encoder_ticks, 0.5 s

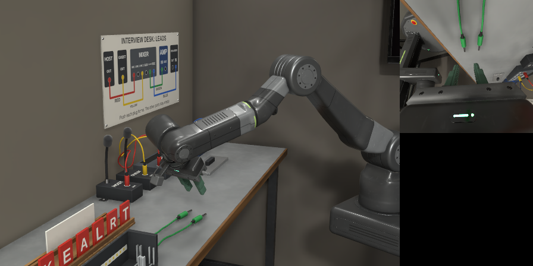R joints -74 63 44 -18 105 -28, 347 525 901, 14 -58 -80, 98 21 1, 35. Torso joints 394. Base. Camera -569 1371 1342, 71 -67 -22, -68 -73 0
1210,2767,2543,1843,3248,1727,35,394,0,0,2048

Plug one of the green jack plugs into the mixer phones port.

1203,2794,2531,1839,3257,1726,35,394,0,0,2048
